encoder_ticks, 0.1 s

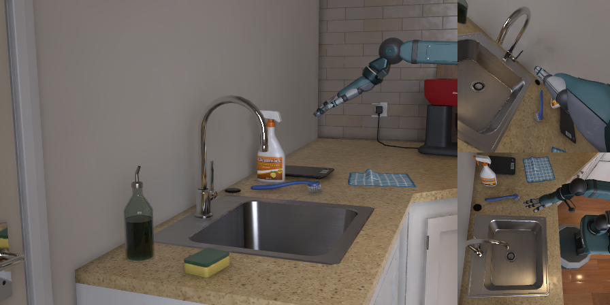R joints 2 -7 94 55 1, 527 -1 1187, 1 1 -100, 100 -5 1, 29, tips 57 103 74, 26 141 100, 4 153 102. Torso joints 514. Camera 186 1733 1387, 38 -91 -16, -92 -39 -1
2071,1973,3115,2676,2057,29,57,103,74,26,141,100,4,153,102,514

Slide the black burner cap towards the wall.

2088,2048,3098,2605,2051,29,56,104,74,26,144,97,4,153,102,514
